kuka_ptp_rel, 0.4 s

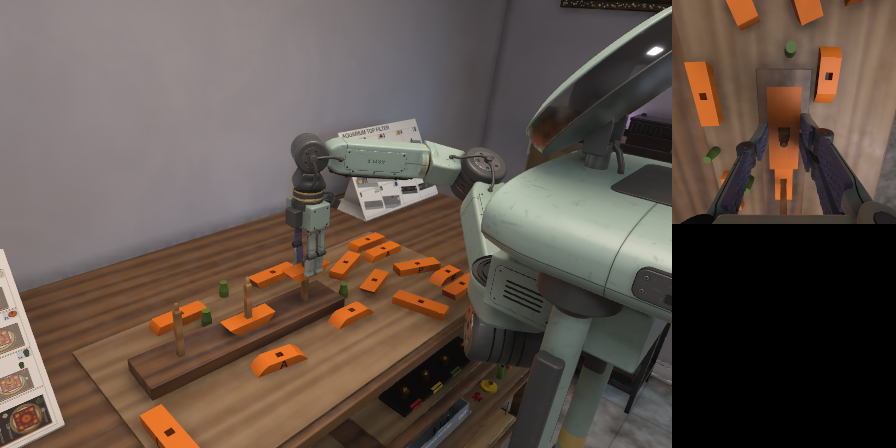R joints 54 115 -76 108 -62 95 150, 658 44 134, 0 0 -100, -100 3 0, 37. Torso joints 590. Base. Camera -35 686 654, 63 -66 -41, -71 -71 6

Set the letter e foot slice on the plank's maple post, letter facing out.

PTP_REL {A1 -0.07, A2 -3.81, A3 -4.84, A4 4.12, A5 -5.19, A6 -4.34, A7 1.82}
GRIP(28.4)
